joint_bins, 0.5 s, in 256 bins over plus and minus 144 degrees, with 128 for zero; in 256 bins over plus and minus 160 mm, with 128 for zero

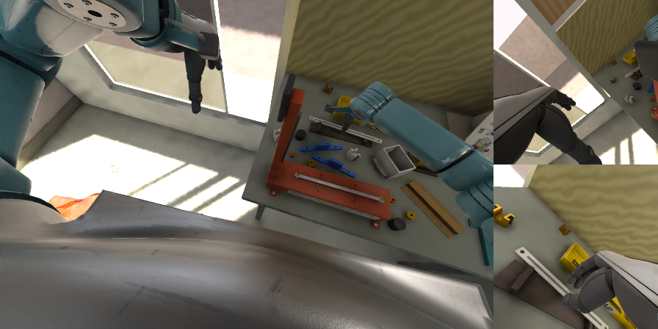R joints 60 31 -69 81 23 -73 65, 596 -227 838, -3 -10 -99, 97 -26 0, 20, tips 15 29 124, 24 63 126, 7 65 126. L joints 81 42 -53 142 63 -115 81, 387 158 1107, 0 0 -100, -100 0 0, 96, tips 15 12 123, 21 -106 124, 4 -106 125. Torso joints 326. Base. Camera 121 15 1360, 42 10 -90, 24 -97 0

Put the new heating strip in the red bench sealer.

128 128 128 128 128 128 128 78 128 129 128 128 128 128 128 128 128 128 128 128 128 128 128 128 255 128 128 128 128 128 128 128 128 128 128 128 128 128
